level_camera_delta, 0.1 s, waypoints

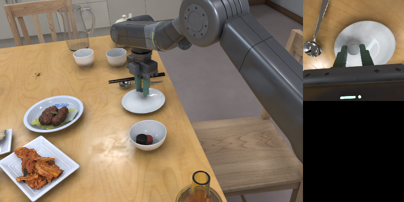R -62 544 816, -5 100 -5, 68 0 -73, 29. Camera 579, -3 59 81, 100 5 0

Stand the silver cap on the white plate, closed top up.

R500505499499500501499
